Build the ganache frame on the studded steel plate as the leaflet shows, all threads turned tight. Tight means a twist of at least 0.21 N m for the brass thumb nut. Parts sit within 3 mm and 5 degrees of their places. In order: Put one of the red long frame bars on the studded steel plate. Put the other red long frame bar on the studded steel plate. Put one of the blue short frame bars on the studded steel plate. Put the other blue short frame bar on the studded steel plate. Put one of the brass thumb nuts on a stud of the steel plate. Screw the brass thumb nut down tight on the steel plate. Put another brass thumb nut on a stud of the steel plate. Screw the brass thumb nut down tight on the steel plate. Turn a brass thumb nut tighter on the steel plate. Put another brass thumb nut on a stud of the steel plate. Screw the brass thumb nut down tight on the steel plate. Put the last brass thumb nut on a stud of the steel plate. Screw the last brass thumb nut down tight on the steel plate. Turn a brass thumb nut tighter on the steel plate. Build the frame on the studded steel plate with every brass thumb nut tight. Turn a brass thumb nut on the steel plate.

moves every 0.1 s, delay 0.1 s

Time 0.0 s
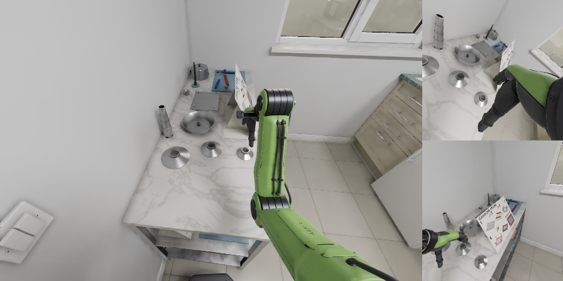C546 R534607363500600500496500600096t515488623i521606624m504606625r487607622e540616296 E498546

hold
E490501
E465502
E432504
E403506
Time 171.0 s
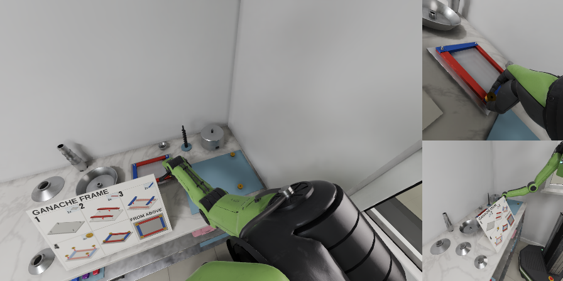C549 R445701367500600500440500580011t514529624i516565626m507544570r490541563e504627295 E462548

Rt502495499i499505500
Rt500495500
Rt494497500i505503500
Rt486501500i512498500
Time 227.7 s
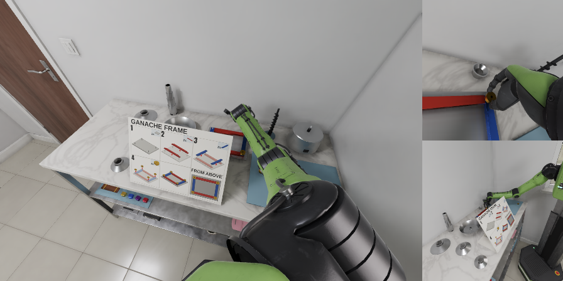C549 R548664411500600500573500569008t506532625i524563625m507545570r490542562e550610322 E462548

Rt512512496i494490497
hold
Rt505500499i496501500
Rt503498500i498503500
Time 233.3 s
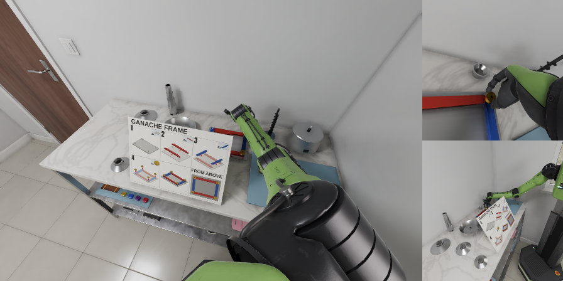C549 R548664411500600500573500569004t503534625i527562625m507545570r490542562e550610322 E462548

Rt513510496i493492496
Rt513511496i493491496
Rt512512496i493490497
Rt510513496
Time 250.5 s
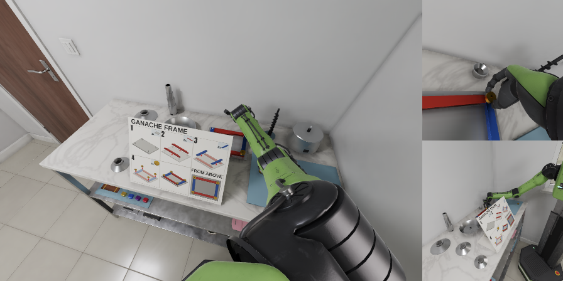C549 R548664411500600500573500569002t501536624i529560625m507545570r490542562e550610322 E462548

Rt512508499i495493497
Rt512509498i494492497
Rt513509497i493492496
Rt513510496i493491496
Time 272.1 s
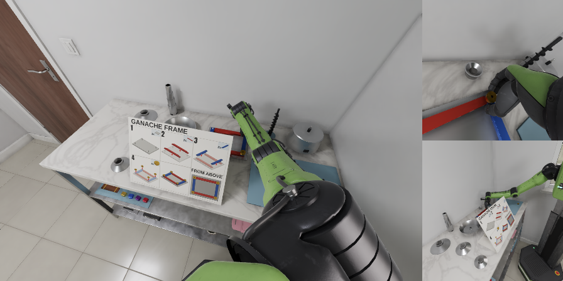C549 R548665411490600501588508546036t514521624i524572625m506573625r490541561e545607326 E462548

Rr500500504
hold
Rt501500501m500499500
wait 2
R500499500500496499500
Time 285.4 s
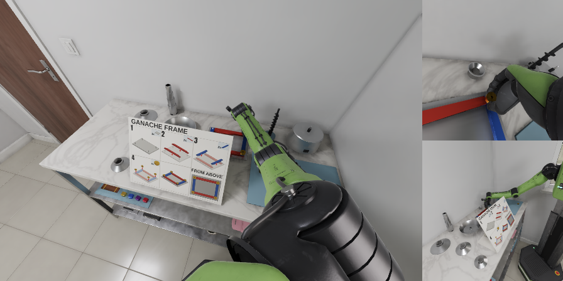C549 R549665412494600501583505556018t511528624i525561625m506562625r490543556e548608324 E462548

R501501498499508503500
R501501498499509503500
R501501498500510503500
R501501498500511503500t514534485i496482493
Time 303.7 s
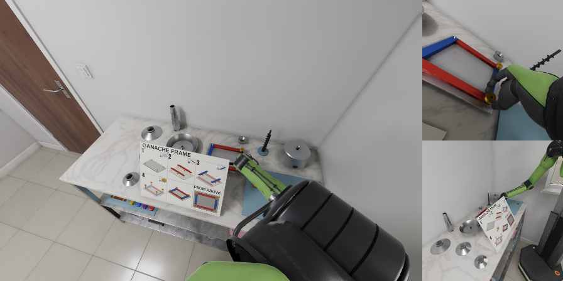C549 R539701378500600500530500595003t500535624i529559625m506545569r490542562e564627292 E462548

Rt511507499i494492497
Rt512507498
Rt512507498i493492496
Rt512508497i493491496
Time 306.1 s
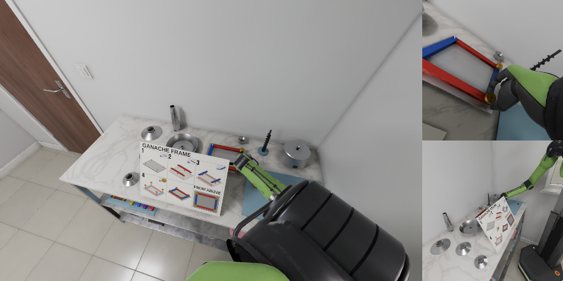C549 R539701378500600500530500595007t504532624i525562625m506545569r490542562e563627292 E462548

Rt513510497i494490497
Rt512511497i495489497
Rt511512496i497488496
Rt505499500i497501500
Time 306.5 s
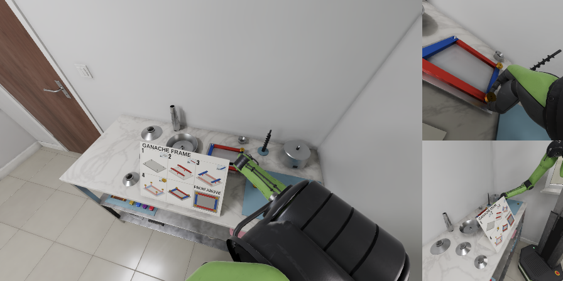C549 R539701378500600500530500595011t512529624i518565626m506545569r490542562e563627292 E462548

Rt503496500i498504500
Rt501495500i499505500
Rt497497500i503503500
Rt490500500i509500500
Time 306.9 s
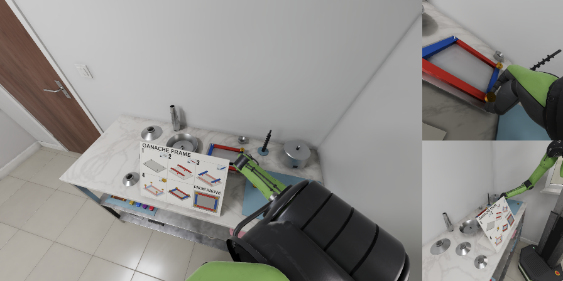C549 R539701378500600499530500595018t516524624i515569626m506545569r490542562e563627292 E462548

Rt485504500i514496500
Rt485507500i514493500
Rt492509500i507492499
Rt501511499i499490498
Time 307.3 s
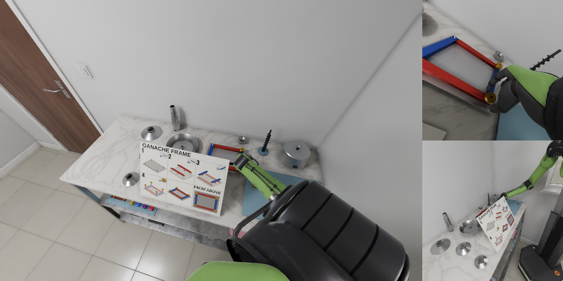C549 R539701377500600499530500595012t499528625i531565626m506545569r490542562e563627292 E462548

Rt509513499i494487497
Rt510512498i493488496
Rt511507499i495491497
Rt511506499i494492497
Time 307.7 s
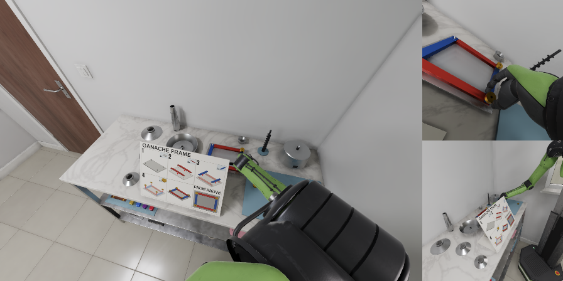C549 R539701378500600500530500595002t501535624i529559625m506545569r490542562e563627292 E462548

Rt512506499i494492497
Rt513507498i493492496
Rt513508497i493492496
Rt515509497i493491496
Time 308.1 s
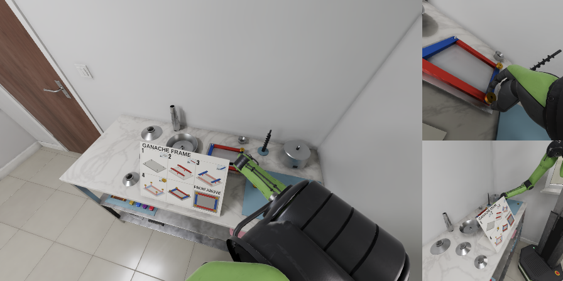C549 R539701378500600500530500595006t503532624i525562625m506545569r490542562e563627292 E462548

Ri494490496
Rt514510498i495489497
hold
Rt509505499i499493498
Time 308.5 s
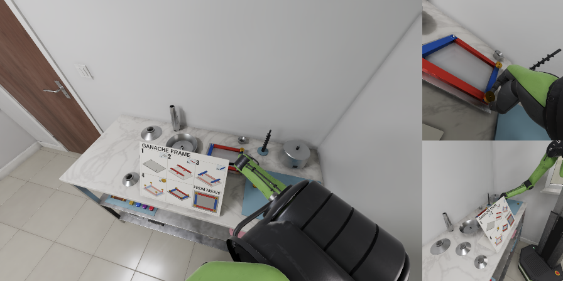C549 R540702377501600499530500595008t508532623i516564625m506545569r490542562e563626292 E462548

Rt508496500i500501499
Rt508491501i500506500
hold
hold
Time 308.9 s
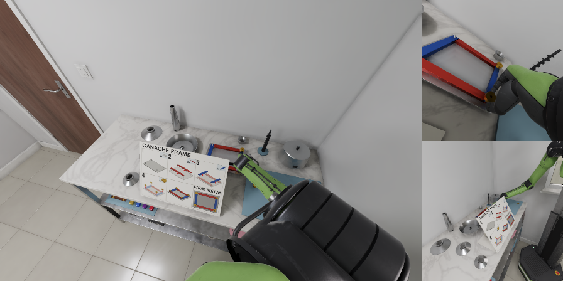C549 R539701377500600500530500595016t515525624i515568625m506545569r490542562e564627292 E462548

hold
hold
R501500500
Rm500499503r500499502
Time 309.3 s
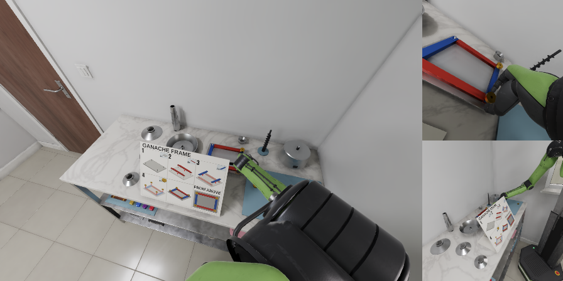C549 R539701378500600499530500595020t516523624i515570625m506545569r490542562e563627292 E462548

Rt499500500m500499504r500499504
Rm500499504
Rt499499501i500502501m500499503
R499500500t500492502i501509502m499500511
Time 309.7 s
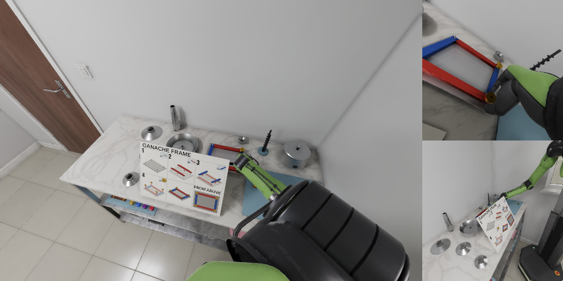C549 R539701378500600500530500595019t515523624i515571625m506544573r490540566e564627292 E462548

Rt500483502i502518502m498514535
Rt500473500i505528499m499542548
Rt501476498i505523498m500555540
Rt500483497i506516497m502544518
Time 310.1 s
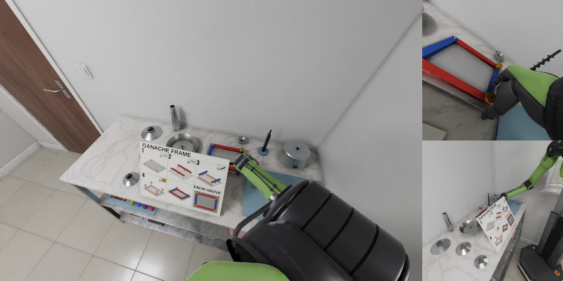C549 R539701378500600499530500595064t515501626i518594627m504566617r490541566e563627292 E462548

Rt500490497i504507498m501523502
Rm501513499
hold
Rt500512501i501494500m500491500
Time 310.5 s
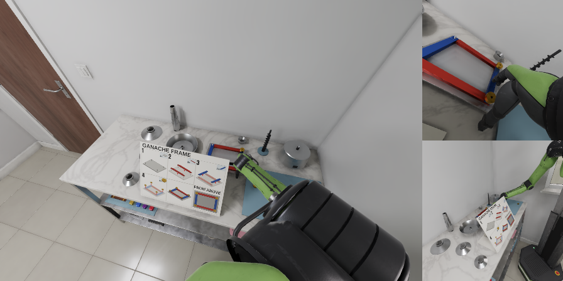C549 R539701378500600499530500595096t515488623i523602625m506603625r490541566e563627292 E462548

Rt500518502i500490500m500488500
R500500499i500490500m500488500
R501500499501499500500t500513500i500490499m500488500
Rt500511500i500489500m500488500
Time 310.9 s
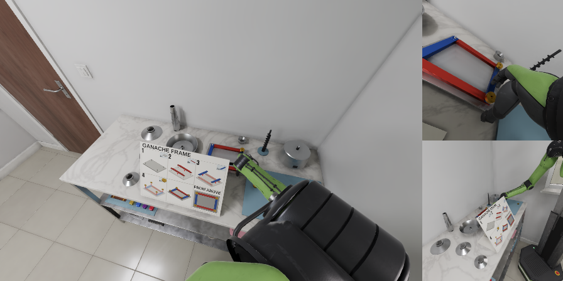C549 R539701377500600500530500595073t515505625i523592626m506592625r490541566e563627292 E462548

R500500500t500512500i500489500m500488500
Rt500511500i500488500m500488500
Rt500509500i500489500m500493500
R500501500501499500500t500505499i500496500m500496499r500500499
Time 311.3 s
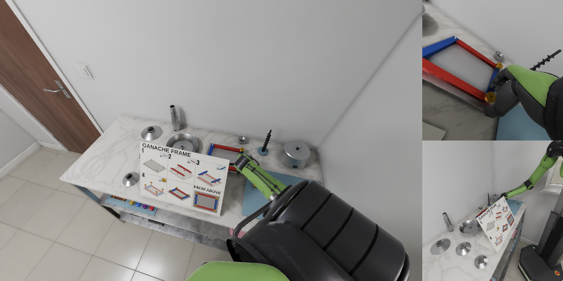C549 R539701377500600500529500596044t515518625i523578625m506577625r490541566e564626291 E462548

Rt500499500i500498500m500498500r500499500
Rt500504499i500497499m500497499
R500500499500499499500t501515497i499490498m500491498r500500498
Rt500502500i500499500m500499500r500501500
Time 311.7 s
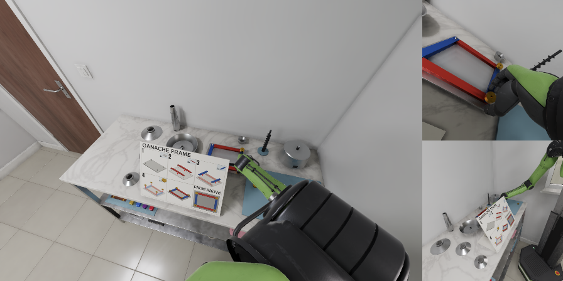C549 R539702378500600501528499596036t515522624i523573625m506573625r490540566e564626291 E462548

R499500500501498500500t501509499i500496500m500495500r500501499
R499499500501498500500t499493501i501503501m500503501r500500502
Rm500502501
R500500500500498499500t499492501
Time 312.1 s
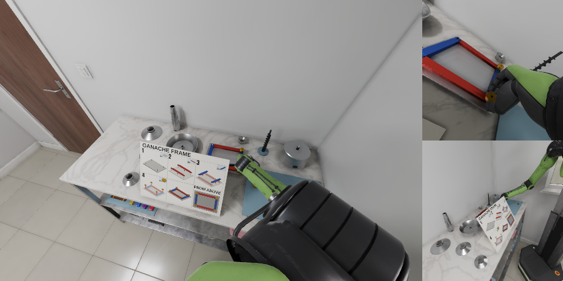C549 R539701377500600501526499597029t515526624i524570625m506569625r490540566e565626291 E462548

Rt500497500
R500500500501498500500i500501500
R500500500501499500500t501501500
hold
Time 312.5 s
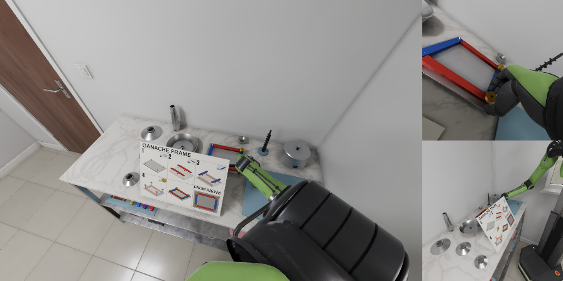C549 R540702377501600502523498597036t515521624i524571625m506572625r490540566e565626291 E462548

hold
Rt500503500i500497500m500496500
Rt500505500i500495500m500495500
Rm500495500
Rt500504500i500495500m500494500
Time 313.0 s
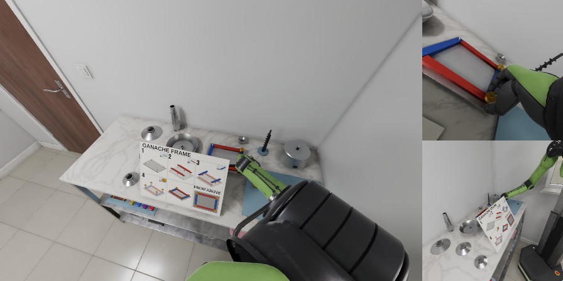C549 R540702377501600502523498597030t515524624i524569625m506569626r490540566e565626291 E462548

Rt500504500i500496500m500495500
Rt500504500i500495500m500494500
Rt500504499i499498499m500497498
Rt501517495i499492498m500491496r500500498
Rt503530489i498487495m499486493r500500497
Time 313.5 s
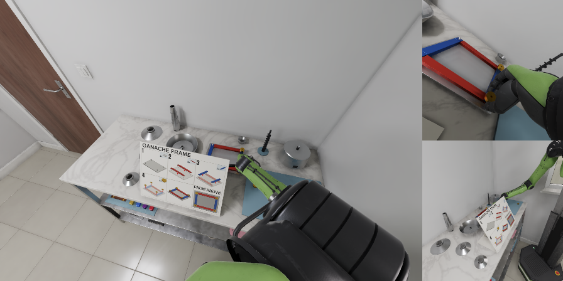C549 R539702377501600502523498597022t515527625i524565625m506564626r490540566e565626291 E462548

Rt504534486i498484494m499484492
R499499500t504534486i497483494m499483492r500500497
Ri497482494m500484493r500500497
hold
Rr500500497
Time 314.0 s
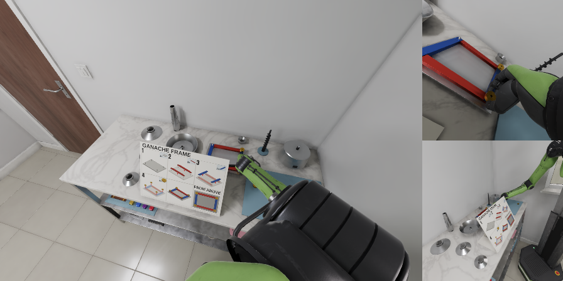C549 R539702377501600502523498597018t514530624i524564625m505561624r490540562e565626291 E462548

hold
Rr500501497
R499499500499503501500
R499499501499507501500
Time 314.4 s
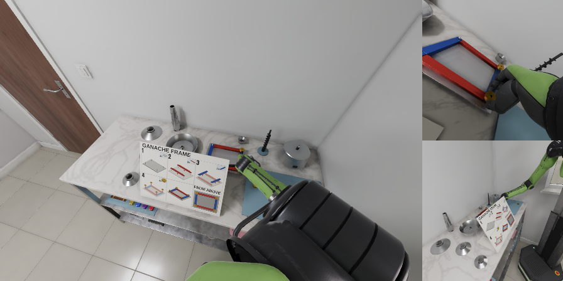C549 R540702377501600502524498597018t514530624i524564625m506561625r490541558e565626291 E462548

R499499501498509502500m499485493r500501498
R499499501498509502500
R499499501498508501500t508533485
R500499500498508501500
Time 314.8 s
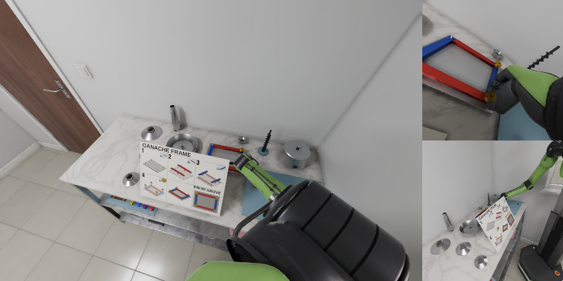C549 R540702377498600499535502593018t511530624i524563625m505561625r490542556e563627292 E462548

R500499500499508501500
R500499500499508501500
R499499501499509501500t511533485r500501499
R499499501499509501500
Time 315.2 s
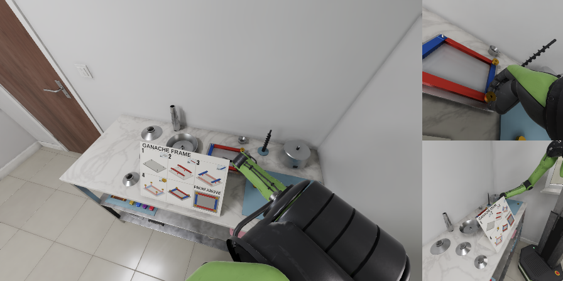C549 R540702377496600497546504589017t510530624i525563625m505561625r490542556e561627293 E462548

R499499500499508501500t513534485
R500499500499509501500
R500500500498509501500
R500500500498508501500t513535484
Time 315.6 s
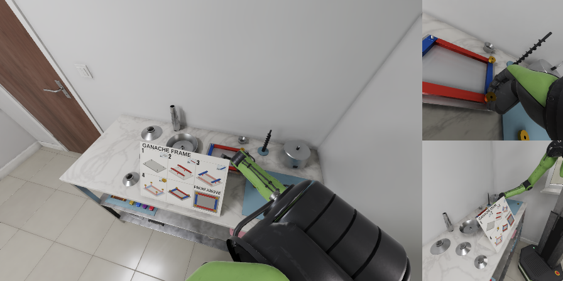C549 R540701377493600496556507582018t511529624i525562625m505562625r490543555e560627294 E462548

R500500500499506500500
hold
R499500500500501500500
Rt513535484i496483493
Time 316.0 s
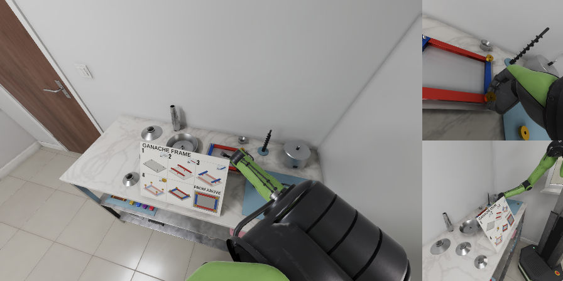C549 R540701378492600495561508579018t512529624i525562625m505561625r490543555e558627296 E462548

hold
R499500500499504500500
R499500500499507501500
R499500501499508501500t514535485i495482493m500486494
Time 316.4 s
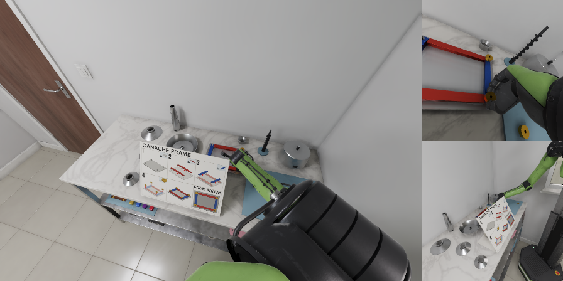C549 R540701378492600495563509577017t512529624i526562625m505561625r490543555e558627296 E462548

R499499500499509501500
R499499501499510501500
R497500502499510501500t513535484i496480492m501490495
R497500502499507501500
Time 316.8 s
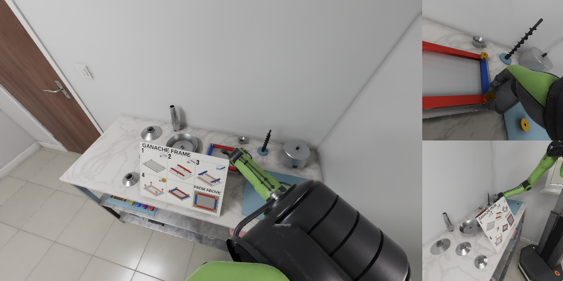C549 R540701377490599495572511568017t513529624i524564625m505558624r490543555e556627298 E462548

hold
hold
R499500500500500500500
hold
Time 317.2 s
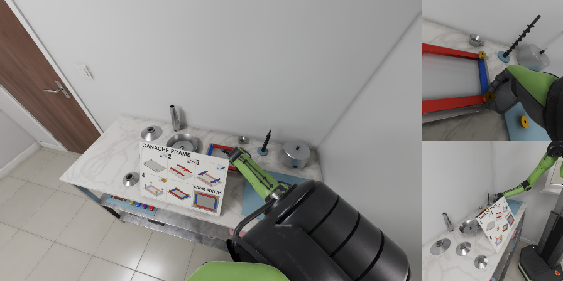C549 R540702377489599495575512565017t513529624i523564625m506559624r490543555e555627298 E462548

hold
R497500503t512535484m499496499
hold
Rt508526490i499484494m500498499
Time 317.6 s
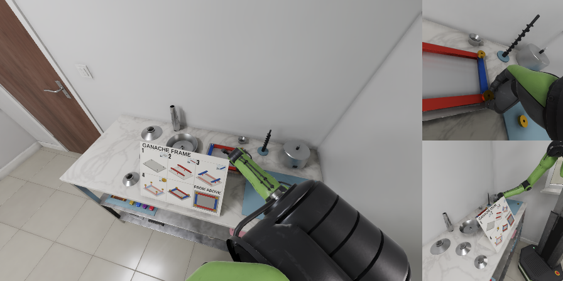C549 R541702377490599494575512565014t516530624i522564625m506554622r490543555e555627298 E462548

Rt503509498i500494499m501501500
Rt500499500i500501500m501502500
Rt500498500i500502500m500504500
Rt500497500i499503500m500505501
Rt501497500i499504500m500506501
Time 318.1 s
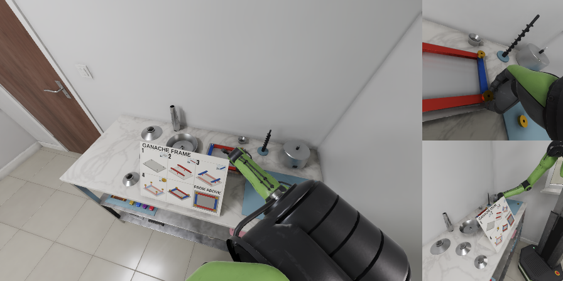C549 R541702377490599494575512565018t515527624i522566625m506554622r490543555e555627298 E462548

Rt500493499i501510500m501515502r500498505
Rt500494500i502511500m501518503r500499505
Rt499497500i502507500m501516502r500499505
Ri502502500m500505501r500499506
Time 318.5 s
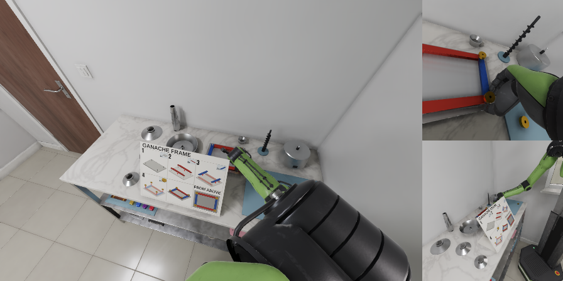C549 R540701377489599495575512565035t516521624i522573625m507568624r490542559e555627298 E462548

R501501499t500501500m500499500
Rt500501500r500499504
Ri501499500m500498500
Rr500500501
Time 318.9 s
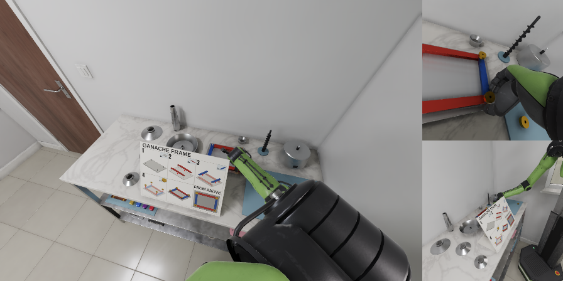C549 R540701377489599495575512565038t515521624i524575625m507573625r490540565e555627298 E462548

Ri500500501r500500501
R499501500t500503500i499497500m500497500
Rt500504500i499496500m500496500
Rt500504500i499495500m500496500
Rt500504500i500496500m500496500
Rt500499500i500496500m500496500
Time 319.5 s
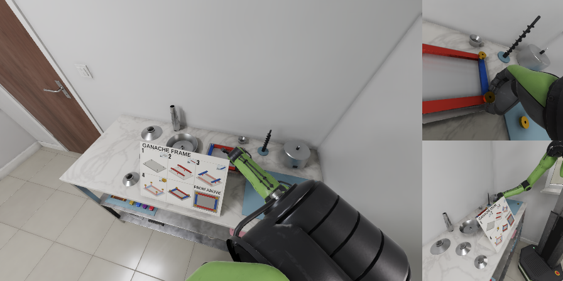C549 R540701377489599495575512565031t515524624i524571625m507569625r490540566e555627298 E462548

Ri500495500m500496500
Ri500495500m500496500
Ri500496500m500496500
Ri500495500m500496500
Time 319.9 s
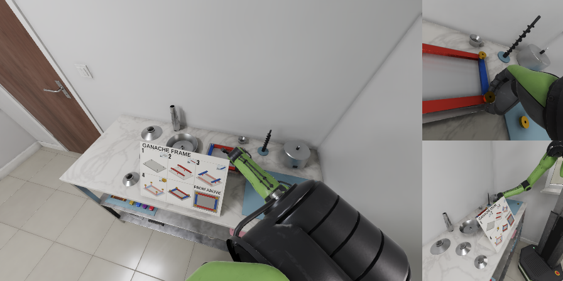C549 R540701377489599495575512565026t515524624i524566625m507563625r490540566e555627298 E462548

Ri499500500m500496500
Ri500501500m500495500
Rt500507499i499496499m499498499
Rt502520495i499489497m499492496r500500498
Rt503532489i498483495m499486493r500500497
Rt504533487i498482494m499485492
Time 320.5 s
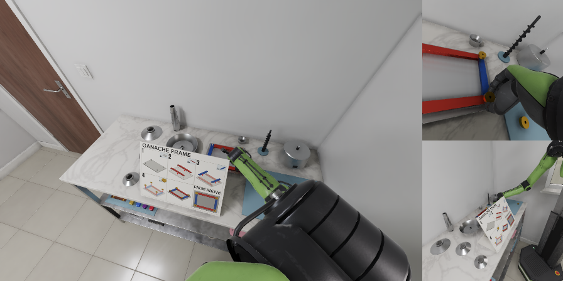C549 R540702377489599495575512565020t515527624i524563625m506559625r490540565e555627298 E462548

Rt504530489m499486493r500500497
Rt506532487i496481493m499485493r500500497
Ri496480493m500488495
Rt507532487i496480492m500491496r500500497
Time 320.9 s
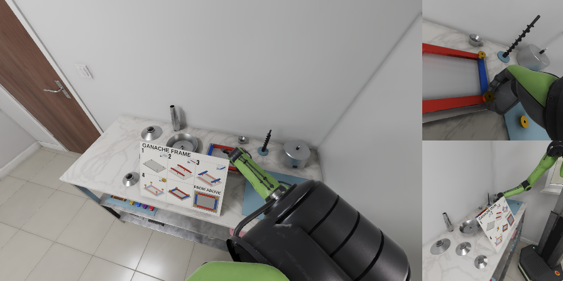C549 R540702377489599495575512565015t513529624i525563625m505555623r490540561e555627298 E462548

R497500501500499500500
R495500503500496500500i495480492r500501497
R493500505500494500500
R492499505501493500500
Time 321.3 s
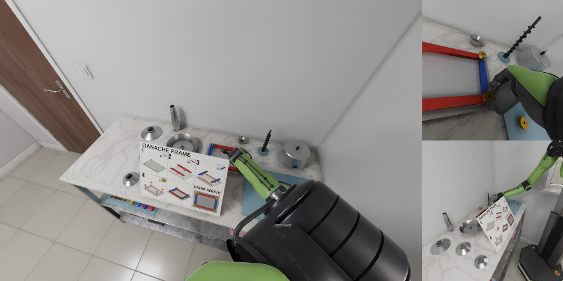C549 R540702377490599494573511568014t513529624i525563626m505554623r490541558e555627298 E462548

R493499504501493500500t508531487i495478492r500501498
R493499504501493500500
R493499504502493500500
R493500504502493500500
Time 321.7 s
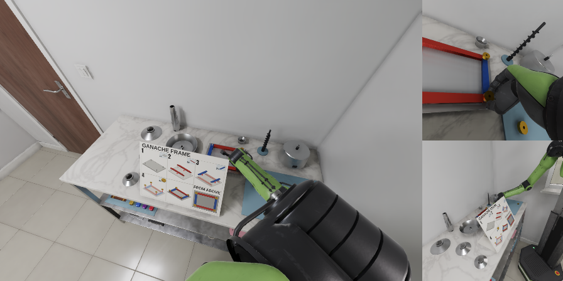C549 R540701377492599494566510574015t514530624i523565626m505554623r490542556e556627297 E462548

R493500505501492500500i498476490m501492496r499501500
Ri498478491
R493499505501498501500t505531487i497476490m501493497
hold
